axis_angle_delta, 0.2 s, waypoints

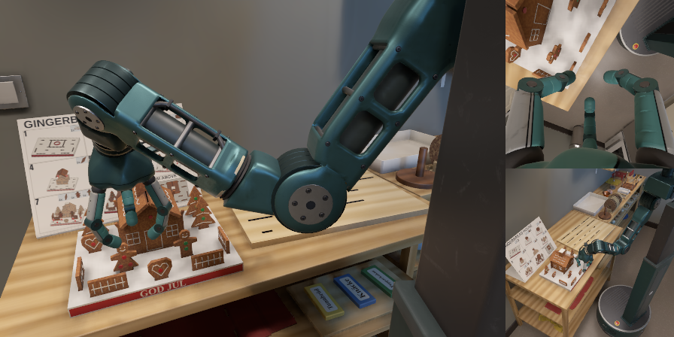R 162 441 161, 8 1 -100, -93 -37 -8, 48, tips 0 -32 152, 28 16 152, -28 16 152. Base. Camera -325 243 448, 93 0 -36, -1 -100 -2

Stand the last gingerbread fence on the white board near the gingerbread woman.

position: -0.2 -1.3 1.1; rotation: -0.99 0.05 -0.11 0.7; gripper: 4.8; thumb: 0.0 0.0 0.0; index: 0.0 0.0 0.0; middle: 0.0 0.0 0.0
base: 0.0 0.0 0.0
